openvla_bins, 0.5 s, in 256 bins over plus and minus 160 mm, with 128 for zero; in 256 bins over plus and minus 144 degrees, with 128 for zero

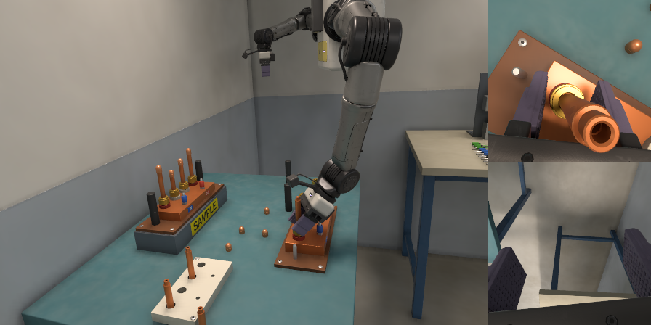R 109 -446 1684, 8 95 30, 7 -31 95, 94. L 145 166 902, -59 78 22, -5 -30 95, 41. Base. Camera 519, -8 -95 -30

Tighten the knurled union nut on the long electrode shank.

128 128 128 128 128 128 255 128 128 128 124 79 112 111 128 128 128
